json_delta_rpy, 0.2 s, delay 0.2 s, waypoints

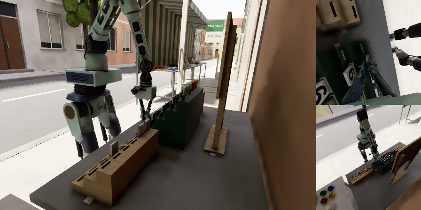R 398 -87 75, 1 0 -100, -100 4 -1, 8. Base. Camera 763 -888 422, -33 90 -29, 93 36 4

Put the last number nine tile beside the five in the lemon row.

{"arm": {"position": {"x": -0.2, "y": 0.3, "z": -0.6}, "rotation": {"roll": -0.1, "pitch": 0.3, "yaw": -0.6}, "grip": 0.17}, "base": {"forward": -0.5, "left": -0.2, "turn_left": 0.0}}
